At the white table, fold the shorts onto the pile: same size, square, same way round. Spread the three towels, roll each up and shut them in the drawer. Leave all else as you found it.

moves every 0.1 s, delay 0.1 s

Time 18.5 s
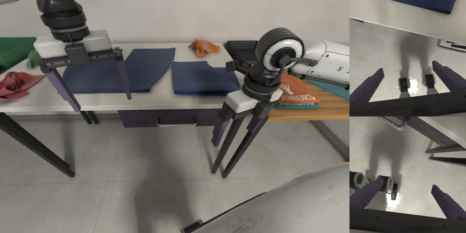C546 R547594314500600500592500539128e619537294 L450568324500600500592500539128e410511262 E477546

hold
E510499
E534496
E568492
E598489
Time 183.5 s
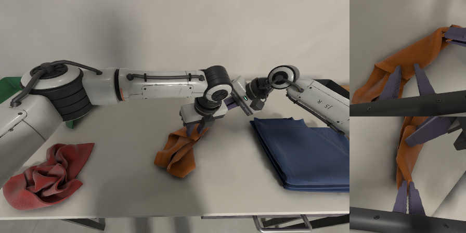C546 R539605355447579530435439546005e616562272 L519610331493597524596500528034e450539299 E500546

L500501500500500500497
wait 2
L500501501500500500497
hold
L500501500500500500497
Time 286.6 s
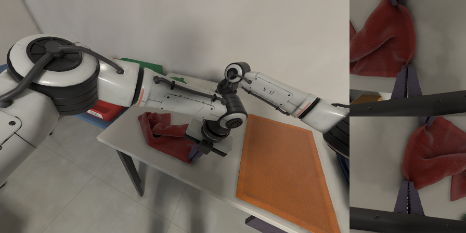C543 R532617354473596502407473524003e595558293 L516618316479597515590525464004e462525292 E497543

R501495500499502500500 L498492501500501501500
R500485501499503500500 L496482501501502502500
R498474503500505501500 L495471502501503503500
R497466503501506502500 L493465503501504503500
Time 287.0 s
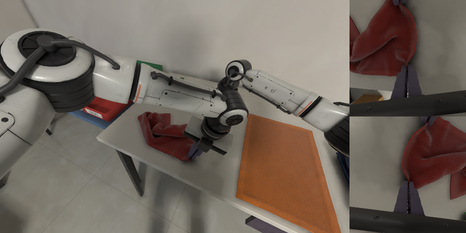C543 R532614354473596502407473527003e595556293 L515614316478596515589526463004e461522291 E497543

R498464503501506503500 L491463504501505503500e494477495
R497465503501507503500 L490464504502506504500
R497466503501510504500 L489464506503508505500
R497467504502512505500 L488465508503509505500
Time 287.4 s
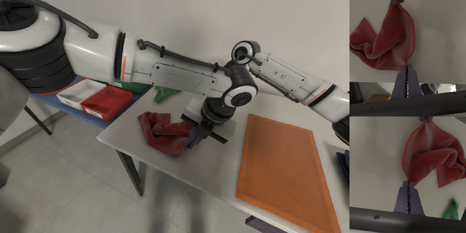C543 R531599356470595506411470535003e596551293 L512598318475595519585531457004e458513289 E497543

R497467504503512505500 L487466510503510505500
R497467504504512505500 L485467511504511505500e488479493
R497466504504512505500 L484468512504511504500e486479492
R497467504503512505500 L484468513504510504500
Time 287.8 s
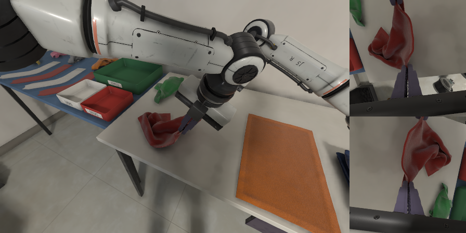C543 R529584357465592516421462549003e599547292 L506584322472592528575539447004e454504287 E497543

R497468504503512505500 L484468515504510505500
R498468504503513505500 L484468515504511505500
R498468504503513505500 L484468515504511505500
R497468504503512505500 L484468515504510505500
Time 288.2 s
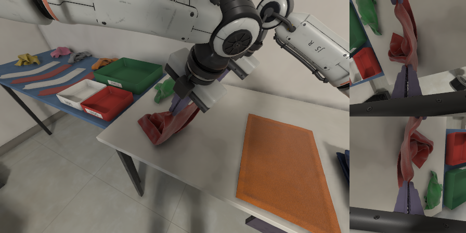C543 R528568359462588529437453561003e601541292 L498568329472588539562548438003e444496283 E497543

R497468505504512504500 L486468515505510504500e484485490
R497469504505511504500 L487468515506511503500e482485489
R496468504506511503500 L488468515506512503500e480488490
R496468504506511503500 L488469516506512503500e480490491
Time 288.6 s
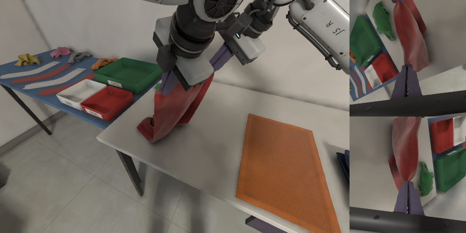C543 R527554361463583541451445568003e601536292 L492554335474583550548556433003e437490279 E497543

R496469504506511502500 L489468518506511502500e480491491
R497469505506512503500 L489469518507511502500
R497469505507512503500 L489469519507512502500
R496469505507511502500 L490469520507512502500
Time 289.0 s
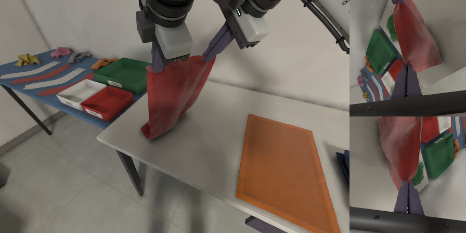C543 R525541363468578554466437570003e599530293 L487540343481577561534564431003e428488275 E497543

R496469505506511502500 L491468521507512502500
R497469505506511503500 L491469521506512502500
R497469505506511503500 L492469522506511502500e486499494
R496470504506511502500 L492469523507511502500e487499494
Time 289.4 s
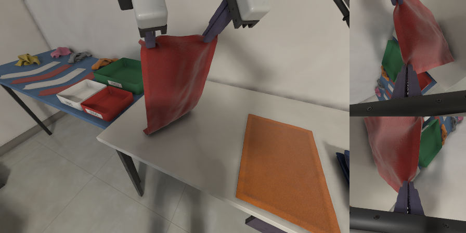C543 R524529365475572565478431568003e595524293 L483528351490571569522570432003e422488273 E497543

R496470504507512502500 L492469523507512503500
R496471505507512503500 L492471522507512502500
R497476504505509502500 L495477519505509502500
R498483503504506501500 L496483514504506501500
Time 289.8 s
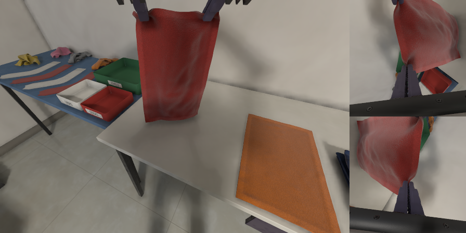C543 R522516367484565575492424564003e589517294 L480515361500564577508576436003e416488272 E497543

R500492502 L499491507503504501500
R500497500501501501500
hold
hold
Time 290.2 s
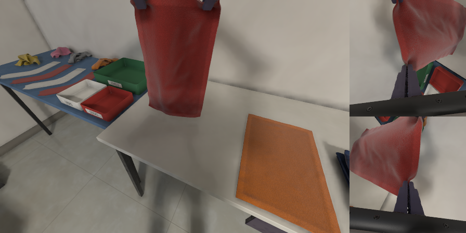C543 R522511367488562578496422562003e586514294 L479510364504561579503579439003e415489272 E497543

hold
hold
hold
E501497
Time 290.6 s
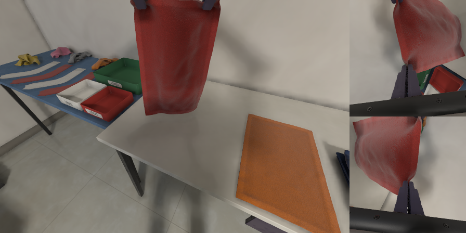C543 R522511367488562578496422562003e586514294 L479510364504561579503579439003e415489272 E497543

E504480
E508455
E511435
E511435
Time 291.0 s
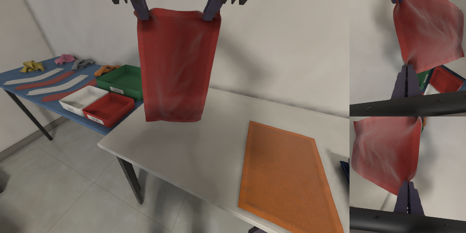C539 R523513366489562578497422562003e587516293 L480512364505561579502579439003e415491272 E498539

E507456
hold
hold
hold
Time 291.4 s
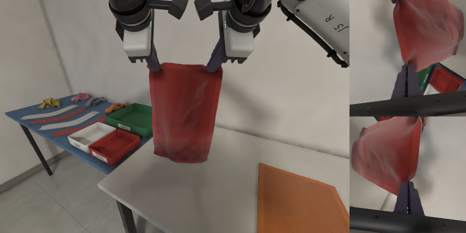C526 R528518364491562578499422562003e590521289 L485518363508561579500579439003e417496274 E500526

hold
hold
hold
hold
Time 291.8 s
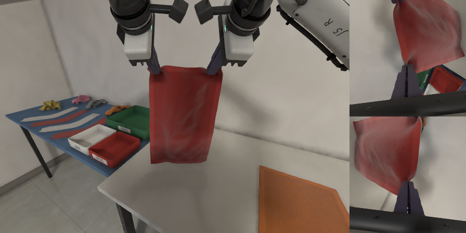C526 R528518364491562578499422562003e590522288 L485518363508561579500579439003e417496274 E500526

hold
hold
hold
hold
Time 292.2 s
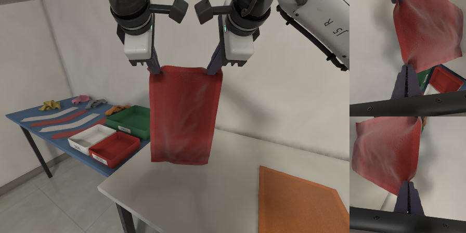C526 R528518364491562578499422562003e590522288 L485518363508561579500579439003e417496274 E500526

hold
hold
hold
hold
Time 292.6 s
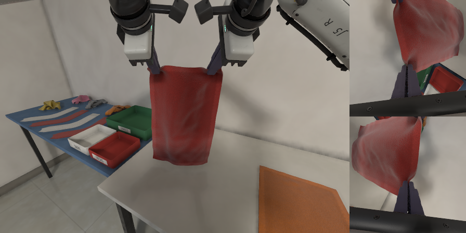C526 R528518364491562578499422562003e590522288 L485518363508561579500579439003e417496274 E500526

hold
hold
hold
hold
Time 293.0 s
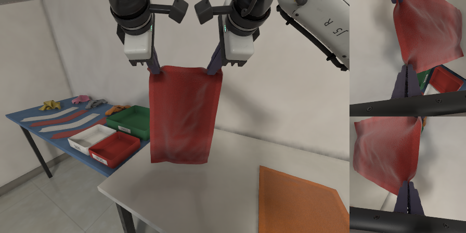C526 R528518364491562578499422562003e590522288 L485518363508561579500579439003e417496274 E500526

hold
hold
hold
hold
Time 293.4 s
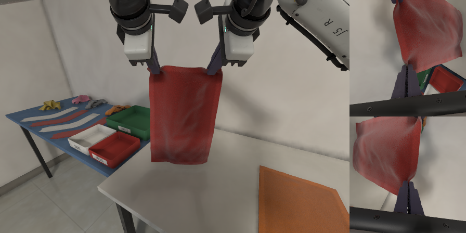C526 R528518364491562578499422562003e590522288 L485518363508561579500579439003e417496274 E500526

hold
hold
hold
hold
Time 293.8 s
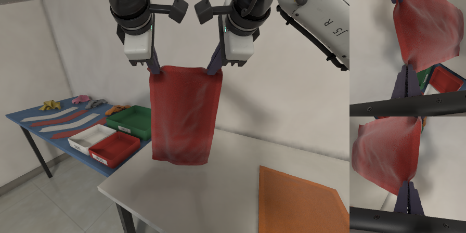C526 R528518364491562578499422562003e590522288 L485518363508561579500579439003e417496274 E500526

hold
hold
hold
hold
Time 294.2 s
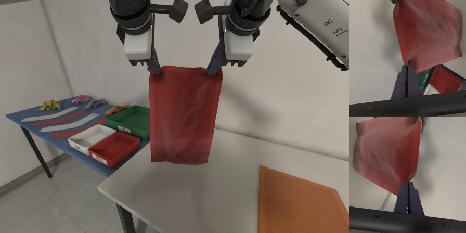C526 R528518364491562578499422562003e590522288 L485518363508561579500579439003e417496274 E500526

hold
hold
hold
hold
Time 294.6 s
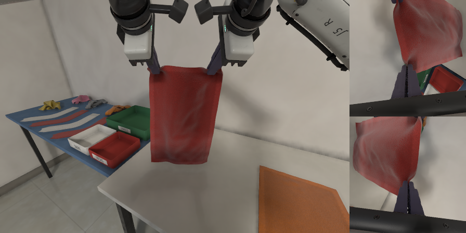C526 R528518364491562578499422562003e590522288 L485518363508561579500579439003e417496274 E500526

hold
hold
hold
hold
hold
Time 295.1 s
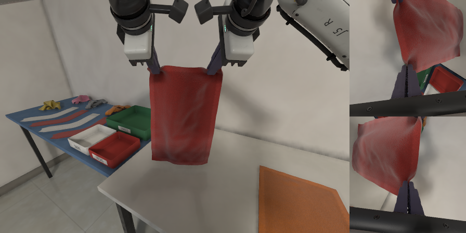C526 R528518364491562578499422562003e590522288 L485518363508561579500579439003e417496274 E500526

hold
hold
hold
hold
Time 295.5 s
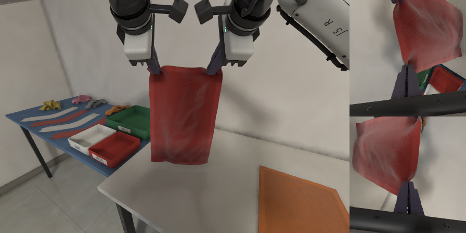C526 R528518364491562578499422562003e590522288 L485518363508561579500579439003e417496274 E500526

hold
hold
hold
B500500496
B500500484
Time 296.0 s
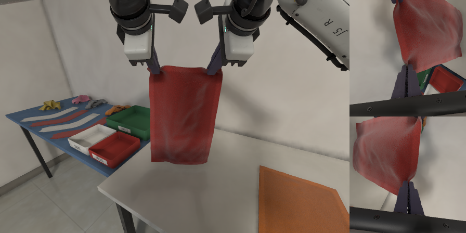C526 R528518364491562578499422562003e590522288 L485518363508561579500579439003e417496274 E500526

B500500468
R502500500 L503500500 B500500452
B500500441
R502500500 B500500435
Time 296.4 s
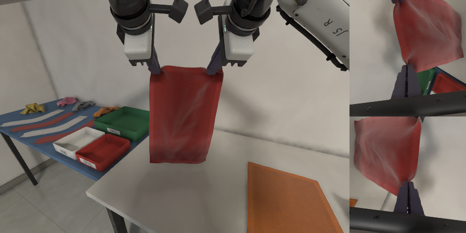C526 R528518364491562578499422562003e590522288 L485518364508561579500579439003e418496274 E500526

B500500433
L500499500 B500500436
B500500444
R500500500499501500500 B500500456
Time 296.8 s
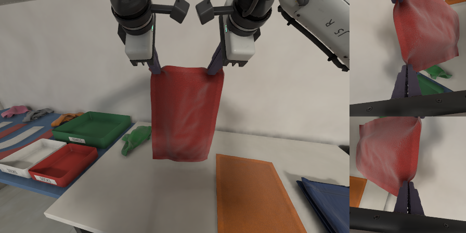C526 R529518364491562578499421562003e590522288 L486518364508561579500579439003e418496274 E500526

R499500500 B500500472
R498500500 L498500500 B500500488
R497500500 L497500500
hold
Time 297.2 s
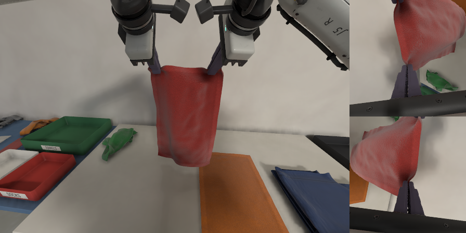C526 R528519364491562578500422563003e589522288 L486518364507561579500579439003e418496274 E500526

hold
hold
hold
hold
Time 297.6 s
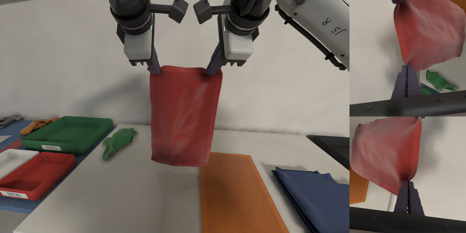C526 R528518364492562578500422563003e589521289 L485518364508561579500579439003e417496274 E500526

hold
hold
hold
hold
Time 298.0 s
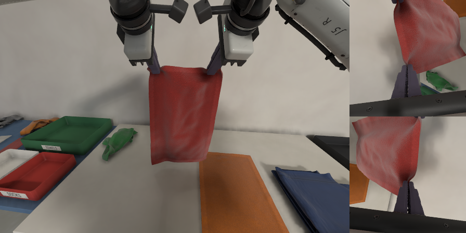C526 R528518364492562578500422563003e589521289 L485518364508561579500579439003e417496274 E500526

R498501506501500500500 L498500507501501500500
R497501514502499501500 L497501516502501500500
R495502521503499501500 L495502524503502500500
R495501524504498501500 L495503528504503500500
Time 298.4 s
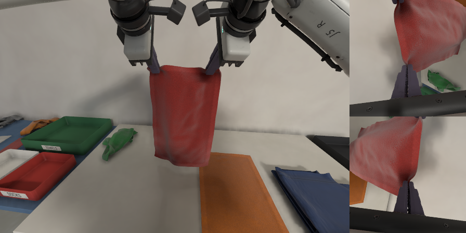C526 R527519367491561578500421562003e588522289 L485518367508560579500580440003e417498275 E500526

R494501525505498501500 L493502529504503499500
R494501525505498501500 L493502529504502499500
R494501525505499501500 L494502529505502500500e502508507
R494501525505499502500 L495502529505503500500e503507506
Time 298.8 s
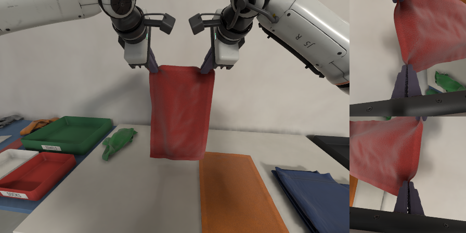C526 R525519378488557582499418557003e586524291 L482519379512556582498583444003e417503279 E500526

R494501525505498502500 L494501529504503500500
R494502526505498501500 L494501529504502500500
R495502526505499501500 L495502529505502500500
R494501525505499501500 L494502529505502499500
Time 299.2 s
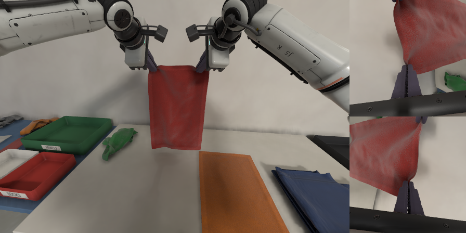C526 R522520389485551585499414552003e582526293 L479520392515551584496586449003e420506283 E500526

R494500525505498501500 L493502529505503499500
R494501524505498501500 L494502528504503500500
R496501520504499501500 L495501523503502500500
R497501514503499501500 L497500516503501500500
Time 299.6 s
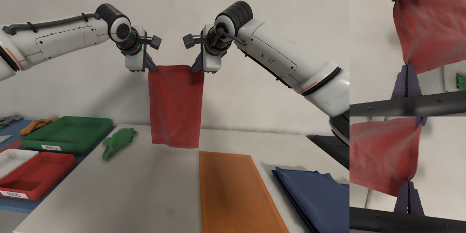C526 R520521400482545587499411546003e577528294 L476521404519546587495589454003e423512287 E500526

R498500507 L498499508
R500499502 L500500503
hold
hold
